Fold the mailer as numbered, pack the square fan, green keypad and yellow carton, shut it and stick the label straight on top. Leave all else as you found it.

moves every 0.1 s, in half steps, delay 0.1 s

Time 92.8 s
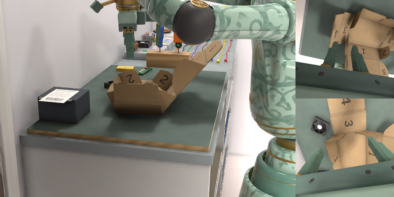C518 R495573626500600500600500499100e538527684 L488563550505599516502484599030e525532484

hold
R516528487500504500510
R530558474500508502500
R535568469500508502500
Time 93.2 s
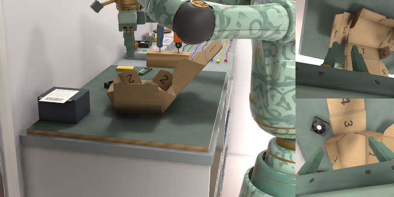C518 R497577624500600500600500497110e537530684 L488563550505599516502484599030e525532484

R533564471500508502500
R521540482
hold
hold
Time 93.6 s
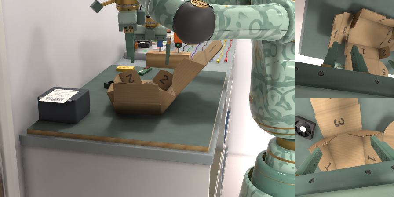C518 R502588619498600500600502492110e537535684 L488563549505599516502484599030e525532484

hold
R500516502
R501532504
R500528502500500508500
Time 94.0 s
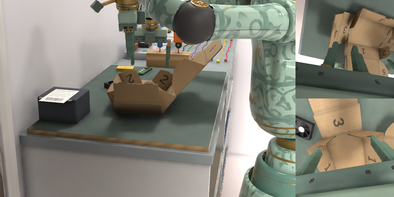C518 R502591620499600500600501492110e537536684 L488563549505599516502484599030e525532484

R500514500501500516496
R494504501501500514500
R488506502501500506500
R488514502500500490500
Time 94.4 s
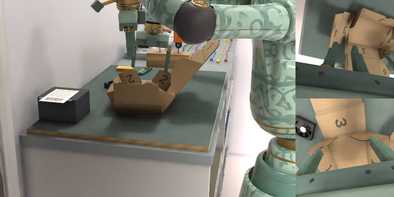C518 R502593620491600500599509492106e538539685 L489563549505599516502484599030e525532484

R496522501498500480491
R498520498499500484500
R500516498501500494483
R497518496
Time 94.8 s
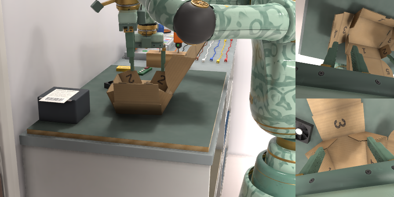C518 R500595620502600500600498492079e536540682 L489563549505599516502484599030e525532484

R497518496500500500485
R497522496
R499520494500500500487
R499524494
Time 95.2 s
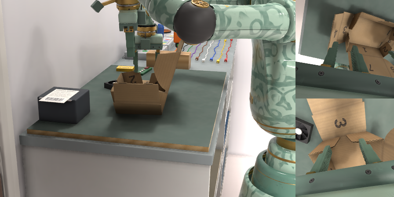C518 R500596619502600500600498492047e535540681 L489563550505599516502484599030e525532484

R499522496500500500483
R499526496500502502500
R499520496501502504500
R502520498500500502500
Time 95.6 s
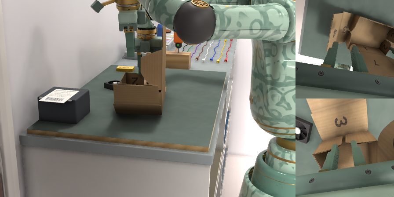C518 R499598618500600500600500491028e535541681 L489563550505599516502484599030e525532484

hold
hold
hold
L518500529491492485516
L535502556483482473500
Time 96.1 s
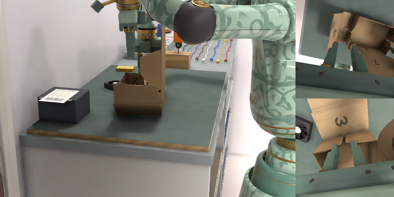C518 R499598618499600500600501492028e535542681 L489563549505599516502484599030e525532484

L539508564480480471500
L537518552483484477500
L526532530491492485500
L519544513
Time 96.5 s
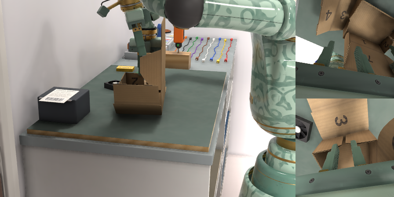C518 R499598618499600500600501492028e535542680 L498566562524597504486499599046e520526498

L513550504
L511546502500500500460
L507528503500500500460
L502510502500500500460
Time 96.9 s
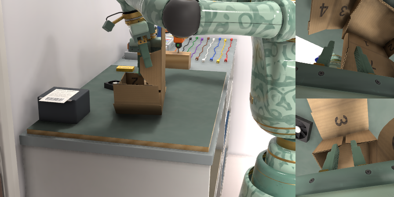C518 R499598618499600500600501492028e535542681 L501576563525597503486500599026e520532497

L500500500500500500489
hold
L498500500500500500500
L500500498500496500500
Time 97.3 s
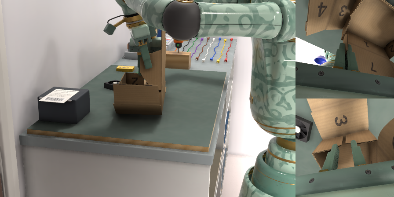C518 R499598618499600500600501492028e535542681 L501577563525597504485500599002e520533497

L500500492500478500500
L503500485498460502500
L506500480498450502500
L506500478498448502500
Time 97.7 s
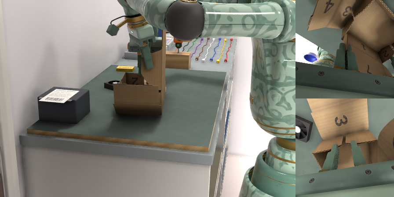C518 R499598618499600500600501492028e535542681 L502576561521597510460500592002e522532491

L508500480496446503500
L510500480493446503500
L513500481493446503500
L513500481491446504500
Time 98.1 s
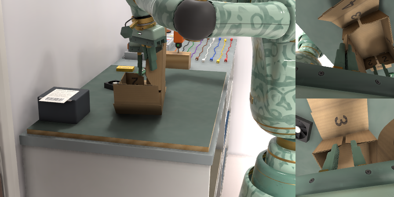C518 R499598618499600500600501491028e535542681 L504576558515598516430499571002e525530485

L515500483490446502500
L515500485488446500500
L518500486488446500500
L520498488490444500500
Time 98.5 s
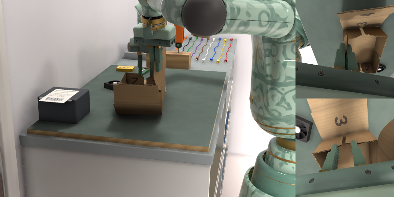C518 R499598618500600500600500491028e535542681 L508577555505598517405499532002e530526478

L527498491490434500500
L531500494490424500500
L530500496492430500500
L524500499495444497500
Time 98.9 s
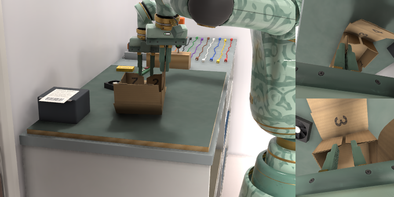C518 R499598618500600500600500492029e535542681 L513577554496599514401498486002e532522476

L514500497497468496500
L506498497
L503498495495498497500
hold
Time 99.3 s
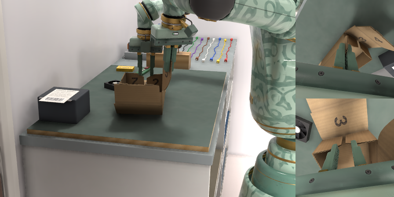C518 R499598618500600500600500492029e535542681 L515577555494599513406498467002e533519476

hold
L501500496497500496500
L504498499497490496500
L507498503497480496500
L509498504498476498500
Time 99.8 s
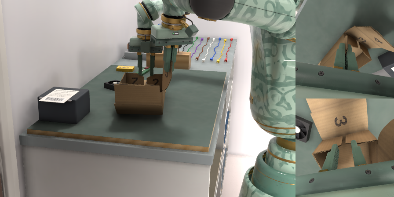C518 R499598618500600500600500492029e535542681 L515577555494599513407499463002e533518477

L509500504498474498500
L509500506498472498500
L509500506500472498500
L509500506502472500500
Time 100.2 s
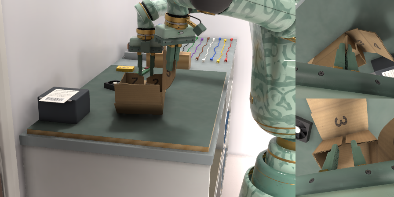C518 R499598618500600500600500492028e535542681 L517577556491599511416499446002e532515478

L508500509502472500500
L508498509504472501500
L503498507504482501500
L501498504
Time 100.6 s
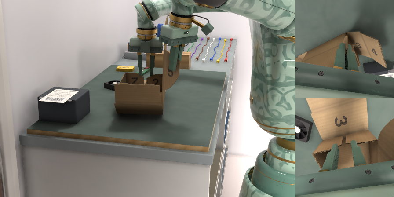C518 R499598618500600500600500492028e535542681 L519577557488599510430498429002e532512480

hold
hold
L498498502502500500500
L498498500502502500512
L491498496502528498500
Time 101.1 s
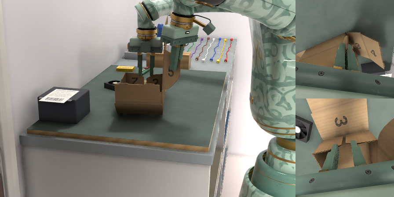C518 R499598618500600500600500492028e535542681 L519577557487599509432498427002e532511481

L483500487501560496519
L475500485500578498500
L473500489500580500510
L477500494500568500500
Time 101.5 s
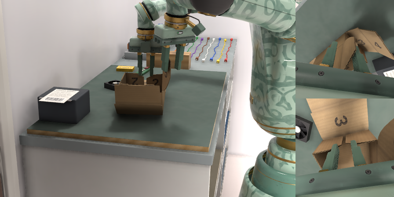C518 R499598618499600500600501492028e535542681 L516576555494599513410500457033e533517477

L483502495500550500500
L489502498498526500500
hold
L498500502500502500500
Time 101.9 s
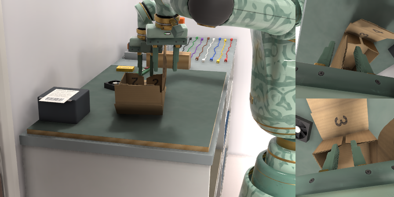C518 R499598618499600500600501492028e535542681 L513576554499599515400500493044e532522476

hold
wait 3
L498500500
L496500501
hold
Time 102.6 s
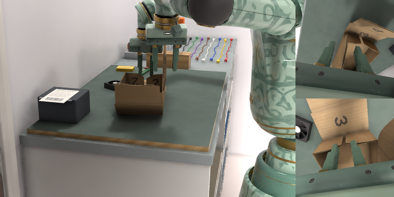C518 R499598618499600500600501492028e535542681 L512576554499599515400500494044e532522476

hold
L501454494498498502500
L499414486498504502500
L483432475503532506500
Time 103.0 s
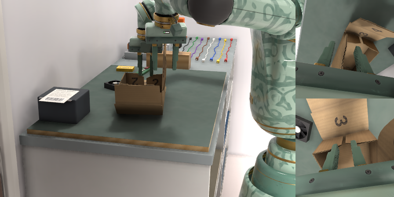C518 R499598618499600500600501492028e535542681 L512570553498599514400499494044e534516476

L463476466506562509500
L450500461509578513500
L448508461511582514500
L454516464511582516500
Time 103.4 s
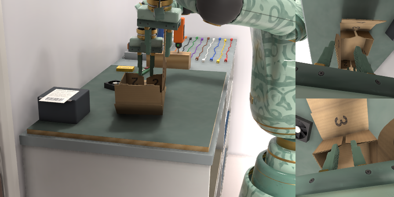C518 R499598618499600500600501492028e535542681 L506564547499598519406492532044e536521471

L462522471514580520500
L469528477514574522500
L474532483517570523500
L479536486519568525500
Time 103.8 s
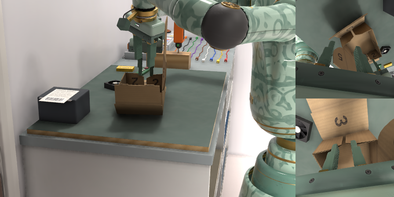C518 R499598618499600500600501492028e535542681 L497568540500595530442475578044e539533467

L484538489521566524496
L487544496519560523500
L489550504516550519500
L493558518511532512500e503534504
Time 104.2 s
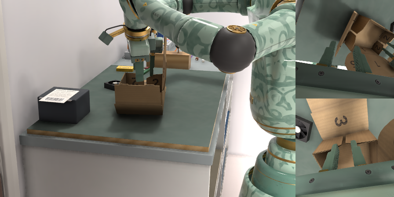C518 R499598618499600500600501492028e535542681 L493578538502589545495455589040e543546464

L499562529503514506500e494528511
L501564535500504502500e491530516
L501560535500500500460
L502538522
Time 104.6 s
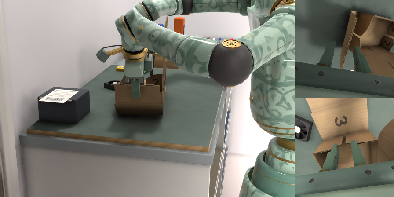C518 R499598618499600500600501492028e535542681 L493590543504588548507452588040e542551466

hold
hold
hold
hold
L499498504496500501500
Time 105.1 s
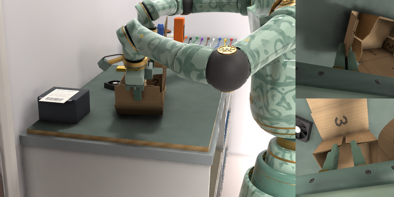C518 R499598618499600500600501492028e535542681 L493594546504588548506452588002e541553468

L500486522472500501500
L502472540445500502500
L502472553434500505500
L500478553434502505500
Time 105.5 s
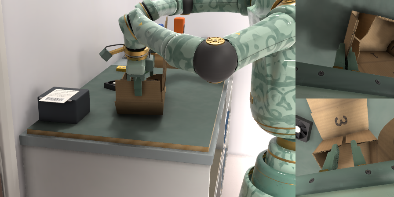C518 R499598618499600500600501492028e535542681 L494591550503596529506471596002e533548475

L500484551440502506500
L499490549444502507500
L501496545448502506500
L499498539458502506500
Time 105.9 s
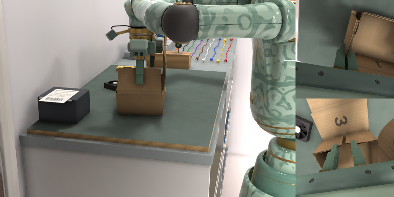C518 R499598618499600500600501491028e535542681 L494588560500598482507518598002e518533502

L498498523476502505500
hold
hold
hold
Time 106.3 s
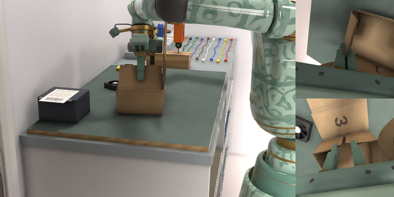C518 R499598618499600500600501491028e535542681 L495588565498593463506537592002e516527517

L501512526516502501538
L502522551531500500540
L502520553536500499533
L502514544536500499505
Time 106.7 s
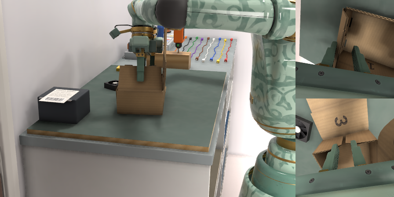C518 R499598618499600500600501491028e535542681 L495590572499597476507524597052e516534515

L501514535533500500500
R501520504 L502518530524500499488
R501524504 L503526528511500496500
R501528504 L505534524500500492481
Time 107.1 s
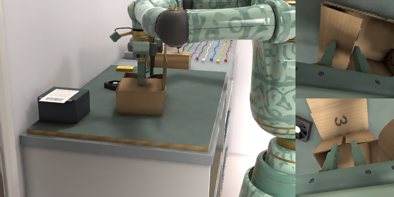C518 R499598618500600500600500491028e535542681 L496593579500600497507503600039e516541512

L503540506491500487500
L501542485485500487480
L501542471481500487500
L500538467479500488500
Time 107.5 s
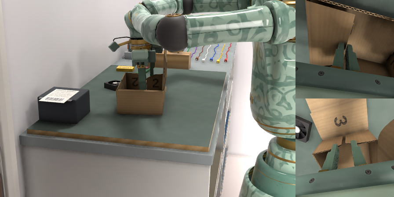C518 R499598618500600500600500491028e535542680 L496601579508599489507510599000e516544517

L500536469481500487500
L501534473484500491500
L500528478
L498520478498500498500
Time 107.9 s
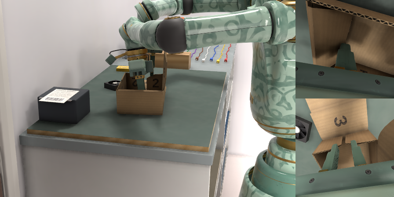C518 R499598618500600500600500491028e535542680 L497608573514596478508521597000e516546519

L495510476
L495502476
L495496476
L496494478
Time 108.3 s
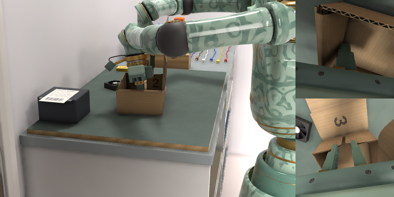C518 R499598618500600500600500491028e535542681 L497610568515596477508522597000e517547514

L495496485
L496498489
hold
L496506489
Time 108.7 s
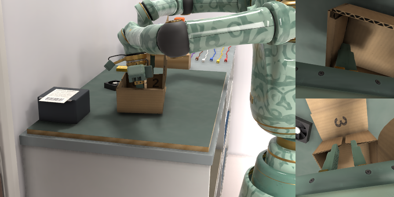C518 R499598618500600499600500492028e535542681 L496609567515596478509521597000e517547513

L496516489
L496524489
L496518491
L496518489
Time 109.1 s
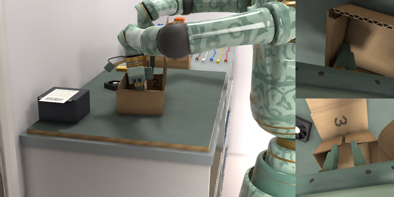C518 R499598618500600499600500491028e535542680 L496610566515596478508520598000e517548513

hold
hold
L497496507502500502500
L501474524507498505500
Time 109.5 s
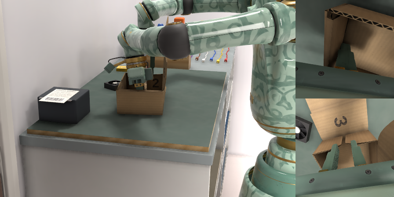C518 R499598618500600499600500491028e535542681 L496611567515596478508521597000e517548513

L500446522514498508500
L498430511518500509500
L496424499520500508500
L497430493518498509500
